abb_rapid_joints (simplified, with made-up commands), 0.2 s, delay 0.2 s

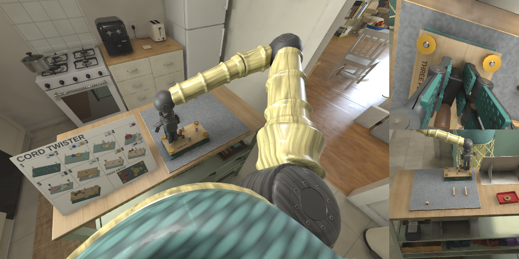R joints 109 57 61 132 -91 -74 -11, 539 -211 1009, -1 0 -100, 99 -10 -1, 18. Torso joints 748. Base. Head -36 50. Camera 113 -46 1593, 52 -38 -76, -59 -81 0
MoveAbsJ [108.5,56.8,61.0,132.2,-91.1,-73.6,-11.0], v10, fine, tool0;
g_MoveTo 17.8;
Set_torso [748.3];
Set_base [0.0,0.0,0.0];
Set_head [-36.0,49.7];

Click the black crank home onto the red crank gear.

MoveAbsJ [107.5,56.4,60.0,131.7,-92.7,-72.4,-10.8], v20, fine, tool0;
g_MoveTo 0.0;
